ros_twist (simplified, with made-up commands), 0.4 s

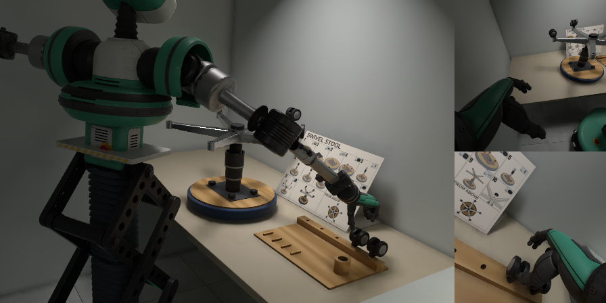R 402 -656 116, 21 -11 -97, 84 -49 24, 64, tips 15 7 124, 24 86 125, 6 86 125, -10 41 66, -22 39 59. L 371 521 375, -15 -46 -88, -95 30 1, 93, tips 15 7 124, 24 -101 125, 6 -101 125, -10 -40 66, -21 -39 59. Base. Camera -1068 -913 761, 85 44 -29, 47 -88 5

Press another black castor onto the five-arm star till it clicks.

right_twist: {linear: {x: -0.008, y: 0.004, z: -0.020}, angular: {x: 0.00, y: 0.00, z: 0.00}}
right_gripper: {position: 0.064}
right_thumb: {thumb_x: 0.000, thumb_y: 0.000, thumb_z: 0.000}
right_index: {index_x: 0.000, index_y: 0.000, index_z: 0.000}
right_middle: {middle_x: 0.000, middle_y: 0.000, middle_z: 0.000}
right_ring: {ring_x: 0.000, ring_y: 0.000, ring_z: 0.000}
right_little: {little_x: 0.000, little_y: 0.000, little_z: 0.000}
left_twist: {linear: {x: 0.000, y: 0.000, z: 0.000}, angular: {x: 0.00, y: 0.00, z: 0.00}}
left_gripper: {position: 0.093}
left_thumb: {thumb_x: 0.000, thumb_y: 0.000, thumb_z: 0.000}
left_index: {index_x: 0.000, index_y: 0.000, index_z: 0.000}
left_middle: {middle_x: 0.000, middle_y: 0.000, middle_z: 0.000}
left_ring: {ring_x: 0.000, ring_y: 0.000, ring_z: 0.000}
left_little: {little_x: 0.000, little_y: 0.000, little_z: 0.000}
cmd_vel: {linear: {x: 0.000, y: 0.000}, angular: {z: 0.000}}
